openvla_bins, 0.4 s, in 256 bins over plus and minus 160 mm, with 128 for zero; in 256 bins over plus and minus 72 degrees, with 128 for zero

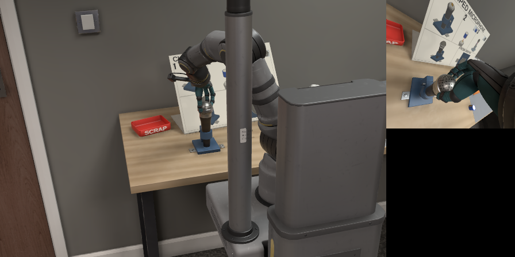R 40 -74 1464, 5 91 41, 44 -39 81, 45, tips 15 10 105, 18 67 105, 3 67 105. Base. Camera 706, -5 -91 -42

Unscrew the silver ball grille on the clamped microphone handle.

128 130 128 124 72 103 94 128 131 126 128 126 128 128 128 127 128 128 128
